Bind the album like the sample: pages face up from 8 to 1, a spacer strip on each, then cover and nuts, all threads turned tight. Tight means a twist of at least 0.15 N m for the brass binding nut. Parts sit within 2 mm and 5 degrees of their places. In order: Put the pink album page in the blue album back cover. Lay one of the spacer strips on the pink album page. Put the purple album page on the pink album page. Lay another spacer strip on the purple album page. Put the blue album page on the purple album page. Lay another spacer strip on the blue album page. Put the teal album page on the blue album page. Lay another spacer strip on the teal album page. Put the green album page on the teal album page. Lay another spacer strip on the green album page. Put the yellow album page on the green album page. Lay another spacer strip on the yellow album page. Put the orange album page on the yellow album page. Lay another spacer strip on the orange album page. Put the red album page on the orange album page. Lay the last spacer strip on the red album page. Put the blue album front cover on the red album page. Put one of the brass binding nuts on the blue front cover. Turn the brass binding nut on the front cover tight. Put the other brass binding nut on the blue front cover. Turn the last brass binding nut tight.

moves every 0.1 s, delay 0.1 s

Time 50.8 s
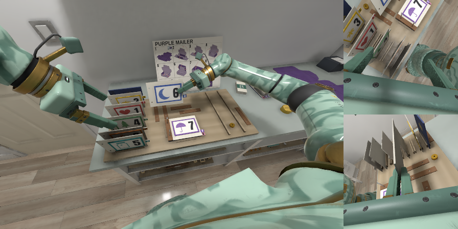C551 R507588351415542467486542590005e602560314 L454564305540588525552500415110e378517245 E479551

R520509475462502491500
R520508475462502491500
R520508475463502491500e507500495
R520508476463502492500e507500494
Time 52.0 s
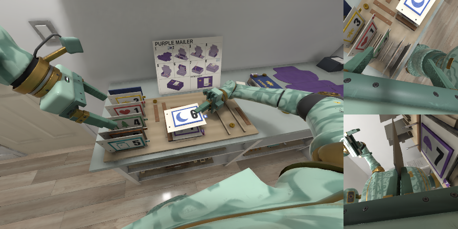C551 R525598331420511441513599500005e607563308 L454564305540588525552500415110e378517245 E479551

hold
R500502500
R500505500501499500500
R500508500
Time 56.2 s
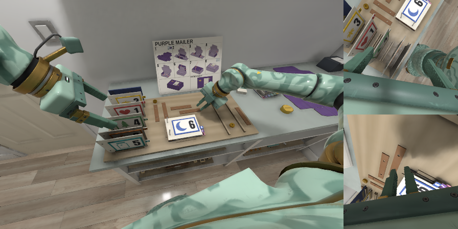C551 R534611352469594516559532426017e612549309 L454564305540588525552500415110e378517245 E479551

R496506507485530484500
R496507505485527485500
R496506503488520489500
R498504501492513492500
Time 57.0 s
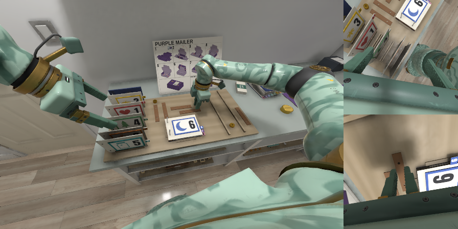C551 R532614356500600500520500402017e596551321 L454564305540588525552500415110e378517245 E479551

R500500500500500500520
R500503500
R501508501
R502513502
R502516502500499500500
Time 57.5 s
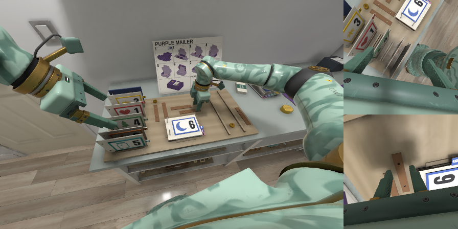C551 R532617356500600500520500402037e595552321 L454564305540588525552500415110e378517245 E479551

R501516501
R500513500
R500509500
R500506500
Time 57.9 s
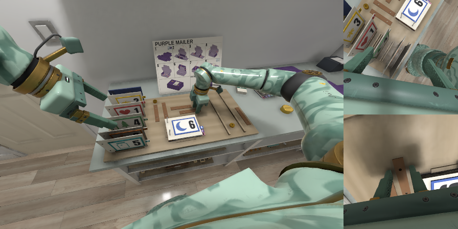C551 R532623357500600500520500402037e594555321 L454564305540588525552500415110e378517245 E479551

hold
hold
hold
R500503500500500500463
hold
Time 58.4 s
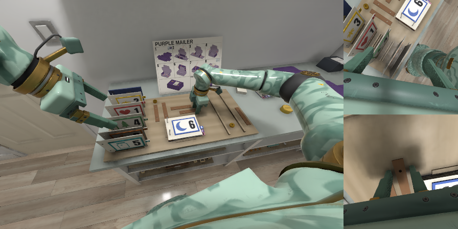C551 R532623357500600500520500402037e594555321 L454564305540588525552500415110e378517246 E479551

hold
hold
R500500499
R500495498
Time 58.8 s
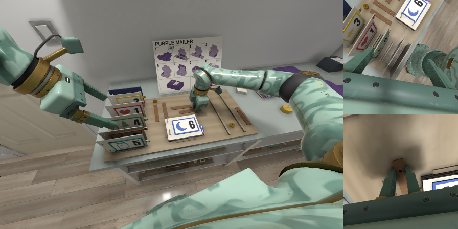C551 R532623357500600500520500402021e594555321 L454564305540588525552500415110e378517246 E479551

R496485496500495500500
R489472492499487500500
R481466487498477500500
R473466482496468500500
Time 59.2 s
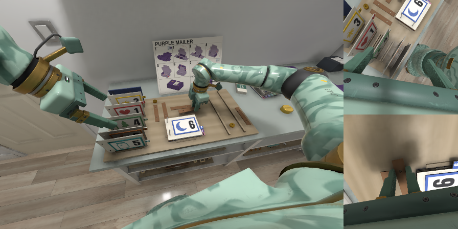C551 R528614354500600499537499407021e593551322 L454564305540588525552500415110e378517245 E479551

R468470479496462501500
R466475477497460501500
R465482477498459502500e475485512
R464489477500459502500
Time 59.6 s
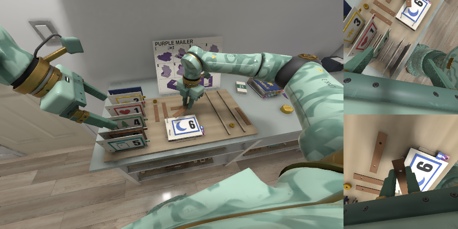C551 R515603345502600494581495442021e584544327 L454564305540588525552500415110e378517245 E479551

R464494478501459503500
R464496478502460503500
R467498479503463503500
R471501482504468502500
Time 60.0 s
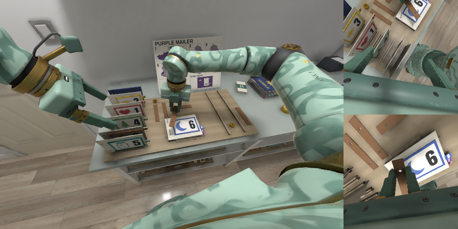C551 R500601336501600497600499495021e572541331 L454564305540588525552500415110e378517245 E479551

R479504487503477502500
R488505493502487501500
R496504497
hold
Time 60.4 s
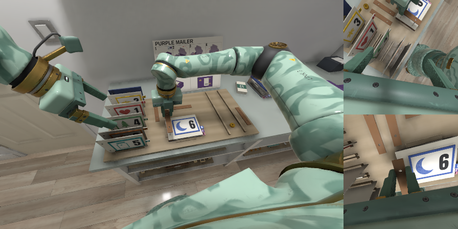C551 R494603332500600500598500518021e567541331 L454564305540588525552500415110e378517245 E479551

hold
R500500500500500500500
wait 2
R501502499499500499500
R501505499499500498500
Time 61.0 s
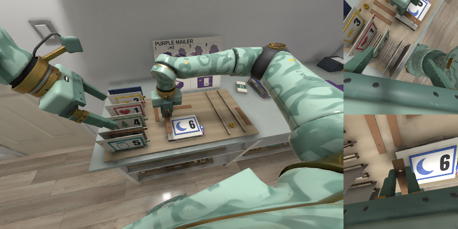C551 R494604332500600500598500518021e567541331 L454564305540588525552500415110e378517245 E479551

R501508499499500498500
R501509499500500498500
R501510500
R500511500
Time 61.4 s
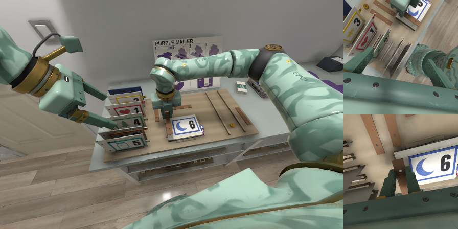C551 R495607332503600499598497518021e565543332 L454564305540588525552500415110e378517245 E479551

R500516500
R500520499
R500519499
R500515500
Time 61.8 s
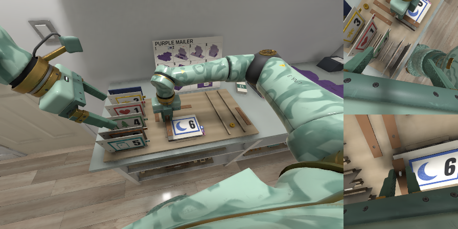C551 R495614332503600499598497518022e565547331 L454564305540588525552500415110e378517245 E479551

R500508500
hold
hold
hold
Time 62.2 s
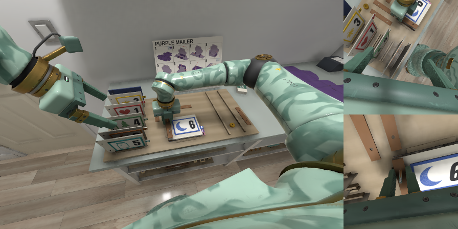C551 R495617332503600499598497518021e564548331 L454564305540588525552500415110e378517245 E479551

R500499499500500500510
R500499499500500500508
hold
hold
R500496500
